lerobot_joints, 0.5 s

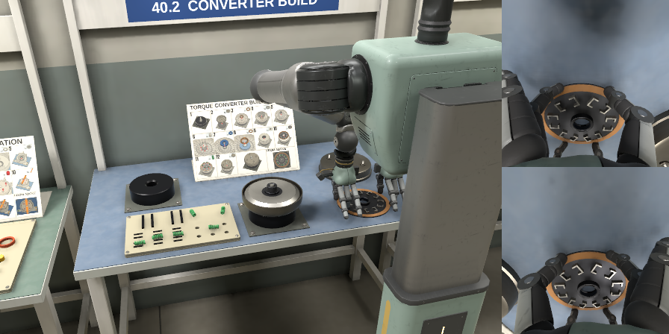R joints 84 30 -126 112 -55 -19 -13, 389 -152 6, 1 1 -100, -100 -1 -1, 61, tips 0 -38 146, 23 102 129, 0 40 147, -23 103 128. L joints 77 11 -114 100 -66 -18 -3, 390 18 6, 0 0 -100, 100 -1 0, 63, tips 0 39 146, 23 -101 131, 0 -42 147, -23 -104 128. Torso joints 845. Base. Camera -803 591 827, 86 -19 -47, -22 -97 -2
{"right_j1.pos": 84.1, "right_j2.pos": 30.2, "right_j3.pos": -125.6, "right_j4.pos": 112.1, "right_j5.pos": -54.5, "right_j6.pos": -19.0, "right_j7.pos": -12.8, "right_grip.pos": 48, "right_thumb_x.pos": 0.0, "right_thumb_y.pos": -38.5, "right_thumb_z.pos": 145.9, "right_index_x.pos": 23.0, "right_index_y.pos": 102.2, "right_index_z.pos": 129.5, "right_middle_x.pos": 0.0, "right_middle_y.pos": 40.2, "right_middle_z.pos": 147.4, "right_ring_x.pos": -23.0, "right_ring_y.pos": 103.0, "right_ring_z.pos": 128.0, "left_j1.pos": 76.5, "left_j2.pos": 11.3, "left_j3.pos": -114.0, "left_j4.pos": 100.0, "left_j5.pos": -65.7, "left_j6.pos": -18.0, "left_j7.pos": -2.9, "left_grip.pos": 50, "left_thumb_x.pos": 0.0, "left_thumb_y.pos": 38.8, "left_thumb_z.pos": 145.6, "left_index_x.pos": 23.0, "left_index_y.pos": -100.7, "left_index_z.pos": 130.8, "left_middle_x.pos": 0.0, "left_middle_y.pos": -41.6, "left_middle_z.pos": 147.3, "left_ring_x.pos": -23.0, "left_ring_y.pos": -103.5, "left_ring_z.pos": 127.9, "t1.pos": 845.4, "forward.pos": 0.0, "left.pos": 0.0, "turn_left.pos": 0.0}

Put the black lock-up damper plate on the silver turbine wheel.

{"right_j1.pos": 83.0, "right_j2.pos": 39.2, "right_j3.pos": -124.3, "right_j4.pos": 114.4, "right_j5.pos": -44.1, "right_j6.pos": -15.8, "right_j7.pos": -22.6, "right_grip.pos": 37, "right_thumb_x.pos": 0.0, "right_thumb_y.pos": -28.6, "right_thumb_z.pos": 145.4, "right_index_x.pos": 23.0, "right_index_y.pos": 105.1, "right_index_z.pos": 126.6, "right_middle_x.pos": 0.0, "right_middle_y.pos": 29.6, "right_middle_z.pos": 145.3, "right_ring_x.pos": -23.0, "right_ring_y.pos": 103.0, "right_ring_z.pos": 128.0, "left_j1.pos": 75.2, "left_j2.pos": 19.9, "left_j3.pos": -112.2, "left_j4.pos": 105.6, "left_j5.pos": -55.3, "left_j6.pos": -19.1, "left_j7.pos": -10.0, "left_grip.pos": 38, "left_thumb_x.pos": 0.0, "left_thumb_y.pos": 28.5, "left_thumb_z.pos": 144.4, "left_index_x.pos": 23.0, "left_index_y.pos": -104.4, "left_index_z.pos": 126.9, "left_middle_x.pos": 0.0, "left_middle_y.pos": -25.2, "left_middle_z.pos": 145.6, "left_ring_x.pos": -23.0, "left_ring_y.pos": -103.6, "left_ring_z.pos": 127.8, "t1.pos": 846.0, "forward.pos": 0.0, "left.pos": 0.0, "turn_left.pos": 0.0}
